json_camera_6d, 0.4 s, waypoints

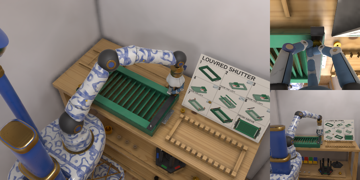R 206 12 1454, 2 62 79, 43 70 -57, 6, tips 0 -14 146, -6 3 136, -8 -9 139. Base. Camera 1220, -3 -62 -78
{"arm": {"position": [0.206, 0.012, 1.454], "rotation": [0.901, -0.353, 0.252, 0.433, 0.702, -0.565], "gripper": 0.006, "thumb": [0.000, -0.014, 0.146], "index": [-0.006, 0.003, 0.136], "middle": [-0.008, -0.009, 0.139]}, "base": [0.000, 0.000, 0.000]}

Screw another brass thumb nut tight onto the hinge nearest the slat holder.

{"arm": {"position": [0.210, 0.015, 1.452], "rotation": [0.903, -0.352, 0.248, 0.429, 0.701, -0.570], "gripper": 0.006, "thumb": [0.000, 0.006, 0.135], "index": [-0.010, -0.003, 0.134], "middle": [0.009, -0.008, 0.132]}, "base": [0.000, 0.000, -0.001]}
